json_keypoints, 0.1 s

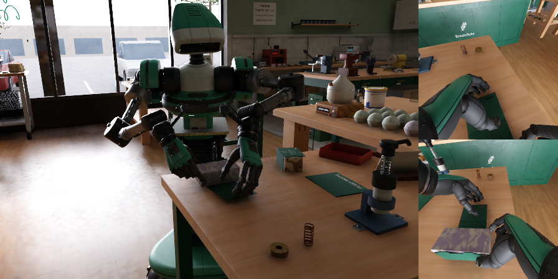R 595 -5 889, -24 58 -78, 97 13 -20, 42, tips 15 4 125, 16 77 125, 6 45 63, -11 43 56, -22 42 51. L 692 74 897, 5 -51 -86, -92 -35 16, 71, tips 15 -4 124, 21 -90 125, 4 -90 126, -13 -90 121, -27 -91 109. Base. Camera 1552 -25 1269, -96 5 -27, 6 100 -2
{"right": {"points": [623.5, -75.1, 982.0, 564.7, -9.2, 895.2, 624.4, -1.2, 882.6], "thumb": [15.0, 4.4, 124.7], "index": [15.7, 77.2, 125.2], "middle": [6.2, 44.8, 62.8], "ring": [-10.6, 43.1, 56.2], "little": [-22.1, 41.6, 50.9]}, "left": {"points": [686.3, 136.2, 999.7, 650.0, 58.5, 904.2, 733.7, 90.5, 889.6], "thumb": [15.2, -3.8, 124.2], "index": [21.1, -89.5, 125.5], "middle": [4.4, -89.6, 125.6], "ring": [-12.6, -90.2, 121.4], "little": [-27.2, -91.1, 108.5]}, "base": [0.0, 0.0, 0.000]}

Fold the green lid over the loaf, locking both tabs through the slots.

{"right": {"points": [604.7, -81.8, 977.1, 565.2, -10.4, 886.1, 611.5, -4.0, 883.0], "thumb": [17.2, 21.1, 124.5], "index": [16.6, 63.8, 123.2], "middle": [6.1, 45.0, 63.5], "ring": [-10.8, 43.4, 56.1], "little": [-21.7, 41.6, 50.9]}, "left": {"points": [685.9, 135.4, 995.2, 649.7, 57.7, 899.8, 733.3, 89.7, 885.1], "thumb": [15.3, -3.2, 124.2], "index": [21.1, -89.3, 125.5], "middle": [4.4, -90.2, 125.6], "ring": [-12.6, -90.3, 121.3], "little": [-27.1, -91.1, 108.8]}, "base": [0.1, -0.1, 0.000]}
